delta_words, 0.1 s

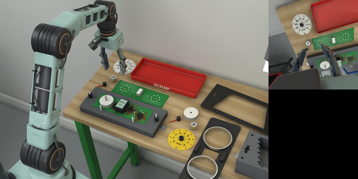R -182 1093 1235, 0 100 1, 87 0 -49, 69. Base. Camera 1163, -6 70 71, 100 9 0

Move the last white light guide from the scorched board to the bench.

R left 13 up 9 near 50 tipnear 1 B500500500
